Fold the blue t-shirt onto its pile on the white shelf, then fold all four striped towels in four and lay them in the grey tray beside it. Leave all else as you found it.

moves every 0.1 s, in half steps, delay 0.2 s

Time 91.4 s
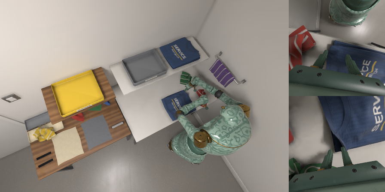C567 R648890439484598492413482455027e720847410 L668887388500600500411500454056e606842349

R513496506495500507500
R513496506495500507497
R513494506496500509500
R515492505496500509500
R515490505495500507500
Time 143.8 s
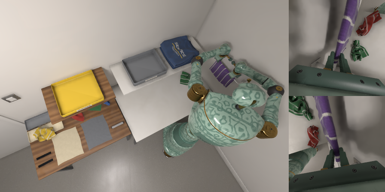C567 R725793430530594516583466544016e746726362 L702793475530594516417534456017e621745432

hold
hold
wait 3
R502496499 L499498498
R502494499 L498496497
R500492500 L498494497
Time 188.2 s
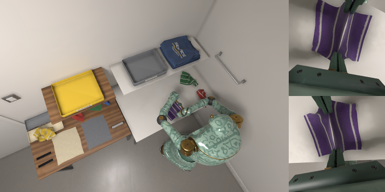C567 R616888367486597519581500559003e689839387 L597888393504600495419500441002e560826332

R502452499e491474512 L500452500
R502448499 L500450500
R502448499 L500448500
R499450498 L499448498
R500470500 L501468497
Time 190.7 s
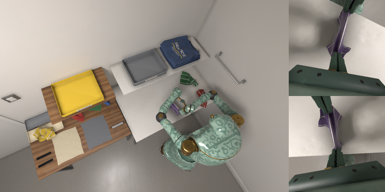C567 R615866367486597520581500559003e684818394 L597866393504600495419500441002e556812334

R500450500500500500500e502422496 L500450500e509454492
R499456498e503436494 L500456500e509458492
R501458497e503442494 L502460499e509460492
R502458499e503442494 L502458499e509460492
R500460500e505444493 L500460500e509460492
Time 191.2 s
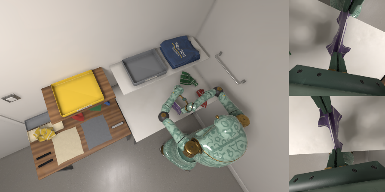C567 R616853367486597520581500559003e685797393 L597853392504600495419500441002e559800332

R500460500e502446492 L500460500e510460494
R502462499e502448492 L500462500e510462494
R502460499e503448494 L500460500e508462493
R500460500e503448494 L500460500e508464493
R501464497e502452492 L502464499e509466495
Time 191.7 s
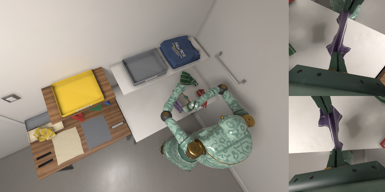C567 R616842367486597520581500559003e686782391 L597843392504600494419500441002e562789330

R501464497e502452492 L502464499e509464495
R500460500e500448493 L500460500e509464495
R500462500e500450493 L500462500e509466495
R502464499e500450493 L500464500e509466495
R502462499e500448493 L500464500e509466495
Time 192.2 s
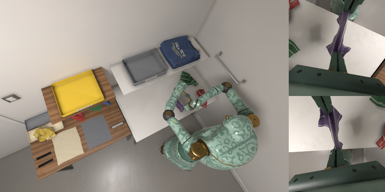C567 R616832367486597520581500559003e687768390 L597832393504600495419500441002e565779329

R501466497e500450493 L500466500e509468495
R499474498e499456494 L500474500e509472495
R500484500e497468495 L500484500e507484496
Re499484498
L500500500
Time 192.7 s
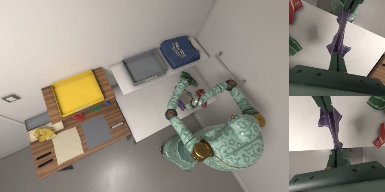C567 R616823367486597520581500559003e687755388 L597823393504600494419500441002e567770328

hold
hold
hold
hold
hold
hold
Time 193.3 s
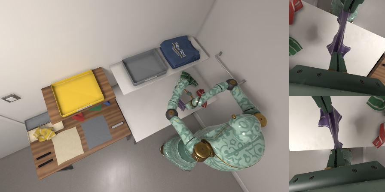C567 R616823368486597520581500559003e687753388 L597823393504600494419500441002e568770328

hold
R507488505501488497500 L496486493502488496500
R512476512501474495500 L490472487503476494500
R514468515502470492500 L486466485503470494500
R514468515504470491500 L489468485502470492500
R514470515505470493500 L489470485502470492500
R514470515503470494500 L492468486500470493500
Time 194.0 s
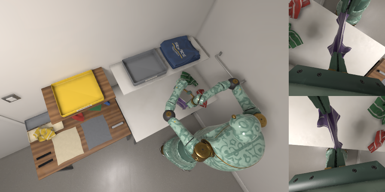C567 R618818370486597518569496572003e690751389 L595818390508600498431504428002e562768325

R512468516503470494500 L493466488501470495500
R512468516503470494500 L493466488503470494500
R511466515503470494500 L496466489503470494500
R511466515502470492500 L496466489502470492500
R509466516502470492500 L499466491502470492500
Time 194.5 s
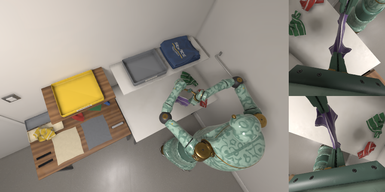C567 R621809375487598517545490589003e695747390 L593809387515599504454511412002e554764320

R509466516505470493500 L502464492503470494500
R509466516507474496500 L505464493505474497500
R507464517506476499500 L505464493504476500500
R506462515506476499500 L503464494505476501500
R506464515506476499500 L503464494505476501500
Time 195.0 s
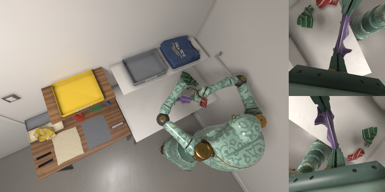C567 R623800379488598518520485597003e698742391 L593800385518598512480516403002e549759316

R505464516506478499500 L504462491505476501500
R505462516506478499500 L504462491505478501500
R505462516506478499500 L505462493505478501500
R505462516506478499500 L505462493505476501500
R505460516505478501500 L507462492504476502500
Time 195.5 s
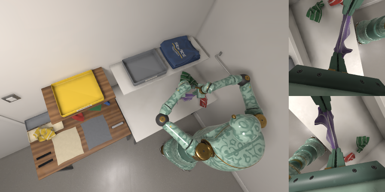C567 R625790383485597520498479598003e703739391 L594790384513597521501521402002e546752313

R505460516505476501500 L507460492504478502500
R503460517506476499500 L508458490505478501500
R503460517506478499500 L508460490505476501500
R502458515506478499500 L506460490505476501500
R501456518507476500500 L508458490506478503500
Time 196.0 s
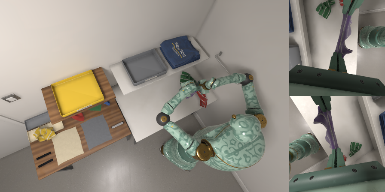C567 R626780388480596521477474594003e706736391 L596779381506596528522526406002e546743312

R500458516507478500500 L508458490506478503500
R502462515506480499500 L509460492505478501500
R501474509504486500500 L506474494503486501500
hold
hold
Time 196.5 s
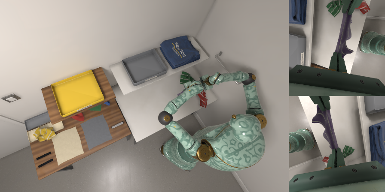C567 R626769393476594522459469586003e708733391 L598769379498594533541531414002e547732311

hold
hold
hold
hold
B501501500
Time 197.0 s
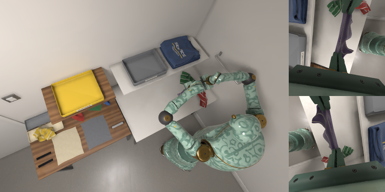C567 R626769393476594523458469585003e709733390 L598768379497594533541531414002e548731311

B504505500
B507509501
R497500499 B509512501
B512516501
B515520501
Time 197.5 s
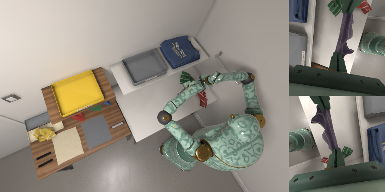C567 R623768393475594523458469585003e706733391 L595768380497594533541531414002e545731312

B518523501
B520526502
B521528502
B523530502
B525532502
